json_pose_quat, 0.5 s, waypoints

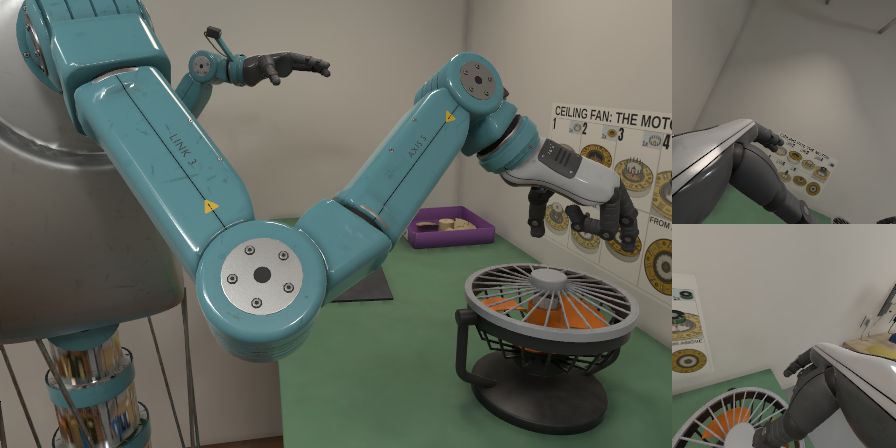R 486 -493 248, 50 14 -85, 30 -96 1, 55, tips 15 -2 125, 15 94 126, 6 44 72. L 460 97 431, 10 -96 -26, -98 -5 -19, 96, tips 15 12 123, 21 -106 124, 4 -106 125. Base. Camera -36 -783 431, 52 80 -30, 83 -55 -2
{"right": {"position": [0.486, -0.493, 0.248], "rotation": [0.034, -0.951, -0.146, -0.269], "gripper": 0.055, "thumb": [0.015, -0.002, 0.125], "index": [0.015, 0.094, 0.126], "middle": [0.006, 0.044, 0.072]}, "left": {"position": [0.460, 0.097, 0.431], "rotation": [0.360, 0.533, -0.589, 0.489], "gripper": 0.096, "thumb": [0.015, 0.012, 0.123], "index": [0.021, -0.106, 0.124], "middle": [0.004, -0.106, 0.125]}, "base": [0.000, 0.000, 0.000]}

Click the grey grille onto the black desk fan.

{"right": {"position": [0.482, -0.555, 0.274], "rotation": [0.034, -0.952, -0.146, -0.268], "gripper": 0.059, "thumb": [0.015, -0.003, 0.125], "index": [0.016, 0.097, 0.126], "middle": [0.006, 0.044, 0.074]}}
